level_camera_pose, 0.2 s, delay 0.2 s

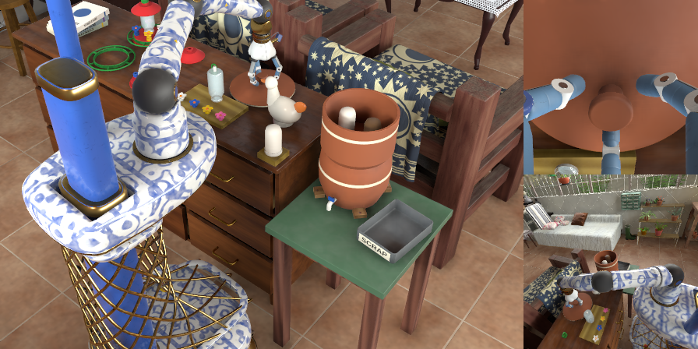R -12 1203 1859, 1 100 0, 36 0 -93, 52, tips 0 -35 146, 30 17 147, -29 17 146. Base. Camera 1412, -1 66 75, 100 1 0
R497801715501600500536500407052t500500500i500500500m500500500 B500500500

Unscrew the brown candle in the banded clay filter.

R497793715501600500532500405055t500499500i501501500m498501500
